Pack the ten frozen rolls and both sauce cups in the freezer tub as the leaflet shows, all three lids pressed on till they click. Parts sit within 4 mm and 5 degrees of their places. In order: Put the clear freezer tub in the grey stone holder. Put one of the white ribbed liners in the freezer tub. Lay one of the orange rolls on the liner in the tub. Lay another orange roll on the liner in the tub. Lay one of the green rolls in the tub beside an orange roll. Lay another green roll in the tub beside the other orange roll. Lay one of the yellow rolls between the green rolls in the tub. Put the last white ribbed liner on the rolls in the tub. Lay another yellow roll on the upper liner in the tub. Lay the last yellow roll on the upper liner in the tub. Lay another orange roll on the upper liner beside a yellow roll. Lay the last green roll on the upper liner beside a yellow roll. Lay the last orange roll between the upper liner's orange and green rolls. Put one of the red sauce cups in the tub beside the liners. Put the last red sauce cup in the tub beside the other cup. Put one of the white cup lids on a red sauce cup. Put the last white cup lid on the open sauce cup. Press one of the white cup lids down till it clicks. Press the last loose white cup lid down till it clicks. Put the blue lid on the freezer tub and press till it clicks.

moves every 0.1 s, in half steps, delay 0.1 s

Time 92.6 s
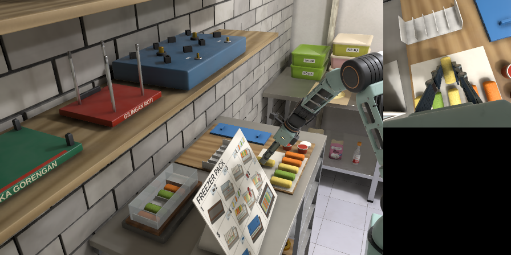C527 R569689552457587525550500587030e612574467

R455440500500498500500e486490471
R425454498501496502500e477500482
R402472498499496503500
R389484497499496503500
R386488496500496504500
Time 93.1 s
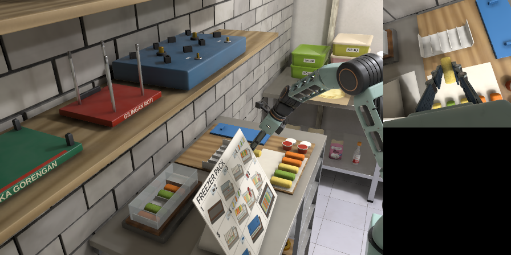C527 R551677551455587523547501588030e607573462

R388490495
R390492494500496504500
R387492493
R389492492498496504500
R390492487
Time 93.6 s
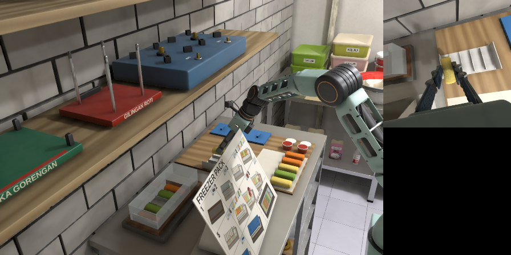C527 R521674549453586521544503590030e594580463

R393488480500498504500
R399480464
R407472450502500503500
R421466434504502502500e468500449
R434464421504504502500
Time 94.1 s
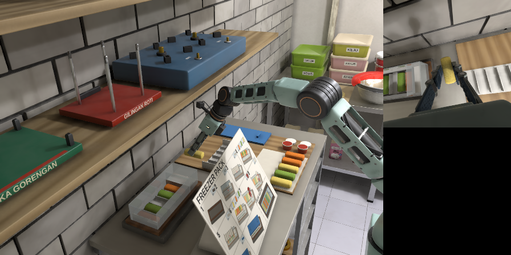C527 R493669540451585520543504590030e581588461

R444468408504504502500
R451476403504502502500
R454486401503502501500
R455494398502504499500
R457500397501504497500
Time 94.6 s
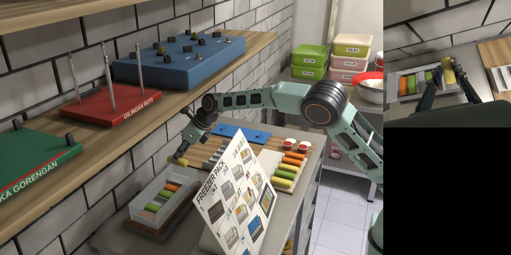C527 R479663514451584524546502589030e578584443

R458500399500502496500
R461502404500502496500e479516440
R462504410498502494500e478520446
R471506431498502494500
R483506461
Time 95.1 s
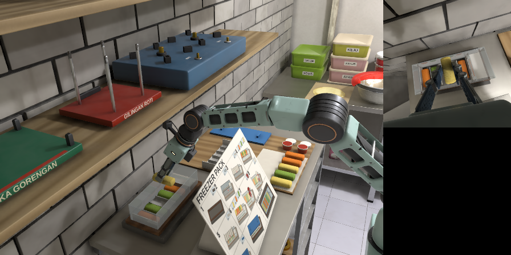C527 R468664488455586525548500588030e573587427

R490506480
hold
hold
hold
R500500500
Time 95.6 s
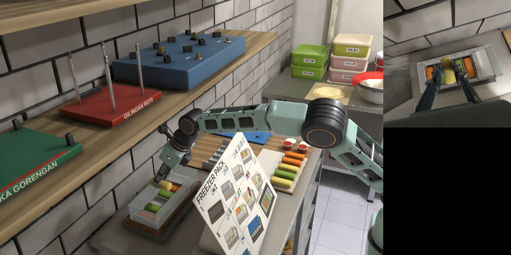C527 R466665485456586525549500587030e572588424

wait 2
R499514498498500497500
R499530498497502495500
R498548501
R498554501
R501554502
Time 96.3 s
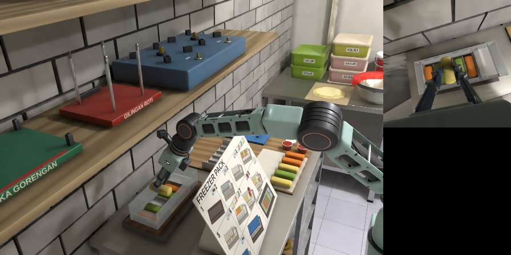C527 R466671484458588524549500587030e569591425

R501550502
R502536499
R502524499
R500510500
R500504500
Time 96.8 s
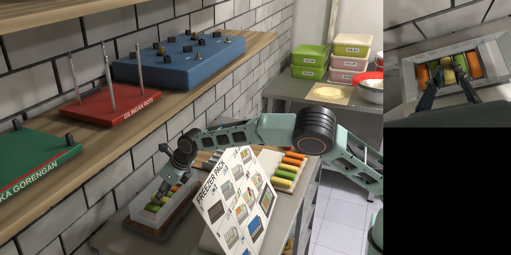C527 R466682484458588524550500587030e567594425

hold
hold
R500498500499500498510
R500498500499500498504
R500500500
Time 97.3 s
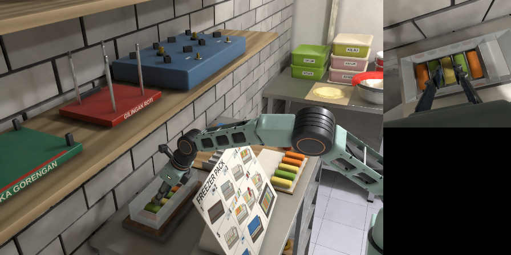C527 R466683485459588523550500587038e566594425

hold
hold
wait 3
R500492500
R500484500
R500480500
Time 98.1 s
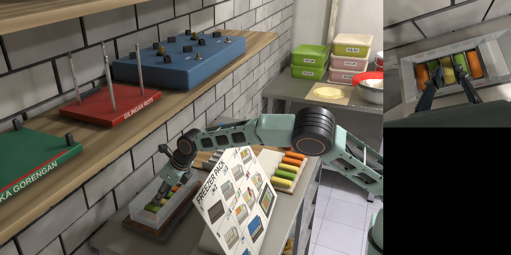C527 R466682484459588523550500587035e567594426

R500484500
R500492500
hold
hold
R500500500500500500483
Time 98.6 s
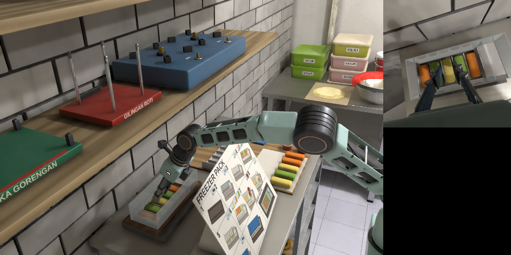C527 R466679484459588523549500587035e567593425

hold
hold
hold
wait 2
R497500495497500502500
R491500482493500507500
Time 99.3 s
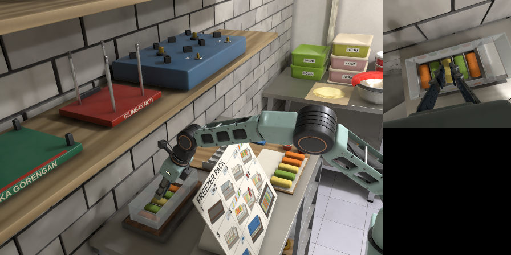C527 R466679484459588523549500587018e567593425

R484500467488500510500
R478500455483500511500
R473498451480500513500
R474498448479500516500
R479502456482500513500e505494508
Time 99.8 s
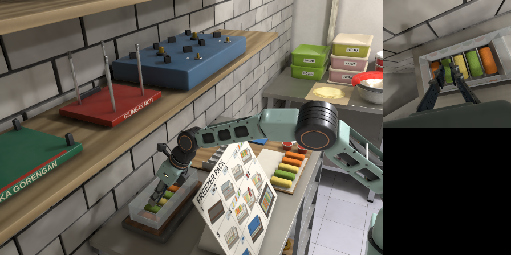C527 R461679475451586512549515586018e569591428

R486508471488500507500
R492514484495498503500
R497516495502498499500
R498516497507500496500
R498516497513500494500
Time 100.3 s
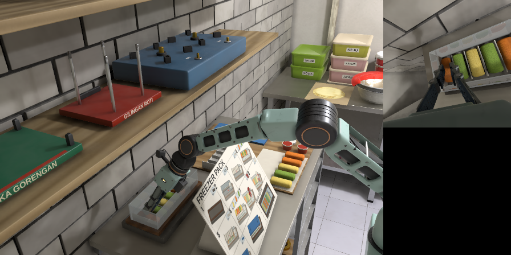C527 R458681468446584505547525584018e569591429

R498510497513500494500
hold
R501506502
R502506503
R502506503
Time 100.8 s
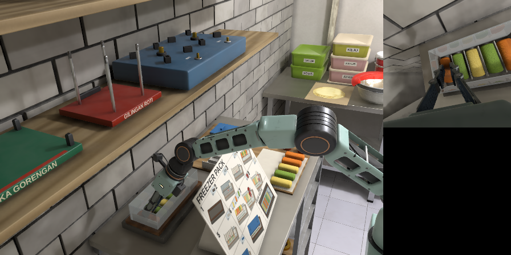C527 R457683468449585511548518586018e567593424

hold
R502502503
R501496502
R501494502
R500494500
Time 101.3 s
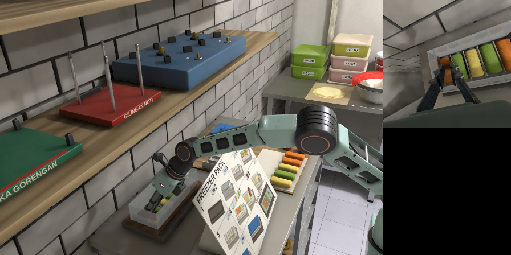C527 R458683468449585511548518586018e568593425

hold
hold
hold
hold
R500480500
R500458500
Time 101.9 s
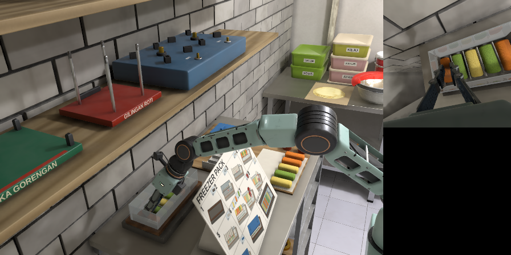C527 R458682468449585511548517586018e568593424

R501436502
R504430510
R514442534502500499500
R528462560503500498540
R540484581503500498540
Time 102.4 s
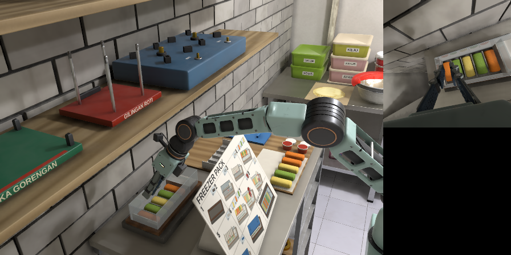C527 R460666473449585512548516586018e572588425

R543494591504500500540e512488535
R545502594504500500531
R545502594503500498500
R546502599503502498500
R546502596503502498500
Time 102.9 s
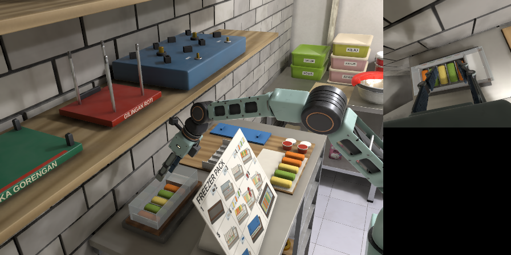C527 R472665498450585515548513587060e575585436

R545504594503500498500
R545504594503500498500
R545510594503500498500e502512544
R547514593503500498500
R551520593502502496500
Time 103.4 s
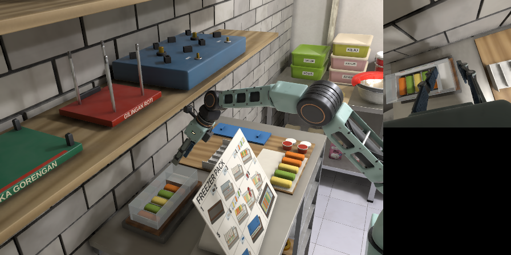C527 R484666524452586518549509587060e577586448

R555524591504502495500
R558526584505500497500
R564528578
R570526574503500498500
R575524571505500497500
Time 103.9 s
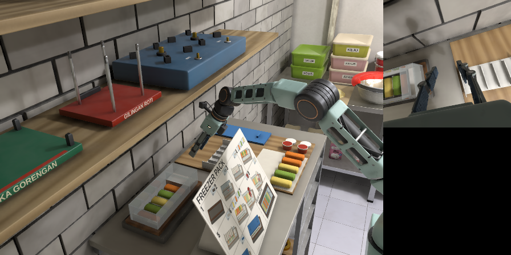C527 R501673547454586521549505587060e580590462

R578524564e522502531
R582524562503500498500
R578524557503500498500
R570526551503500498500
R548526536
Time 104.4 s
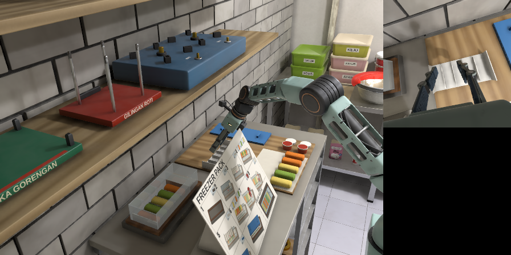C527 R522680564456586524549501587060e587591472

R526522519
R511514507
R505506504
hold
R500500500
